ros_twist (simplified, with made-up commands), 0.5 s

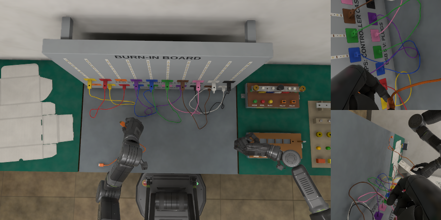R 411 -294 163, 73 34 -59, -43 90 0, 16, tips 17 25 106, 17 69 108, 7 44 74, -10 40 66, -21 39 60. L 444 222 212, 24 61 -76, -72 63 28, 3, tips 15 -34 124, 16 -61 125, 7 -45 62, -10 -43 56, -22 -42 51. Base. Camera 383 61 1275, 13 -1 -99, 1 -100 1

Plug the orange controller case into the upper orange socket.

right_twist: {linear: {x: 0.000, y: 0.000, z: 0.000}, angular: {x: 0.00, y: 0.00, z: 0.00}}
right_gripper: {position: 0.016}
right_thumb: {thumb_x: 0.000, thumb_y: 0.000, thumb_z: 0.000}
right_index: {index_x: 0.000, index_y: 0.000, index_z: 0.000}
right_middle: {middle_x: 0.000, middle_y: 0.000, middle_z: 0.000}
right_ring: {ring_x: 0.000, ring_y: 0.000, ring_z: 0.000}
right_little: {little_x: 0.000, little_y: 0.000, little_z: 0.000}
left_twist: {linear: {x: 0.096, y: 0.036, z: 0.023}, angular: {x: -0.02, y: -0.01, z: -0.70}}
left_gripper: {position: 0.000}
left_thumb: {thumb_x: 0.000, thumb_y: 0.000, thumb_z: 0.000}
left_index: {index_x: 0.000, index_y: 0.000, index_z: 0.000}
left_middle: {middle_x: 0.000, middle_y: 0.000, middle_z: 0.000}
left_ring: {ring_x: 0.000, ring_y: 0.000, ring_z: 0.000}
left_little: {little_x: 0.000, little_y: 0.000, little_z: 0.000}
cmd_vel: {linear: {x: 0.000, y: 0.000}, angular: {z: 0.000}}
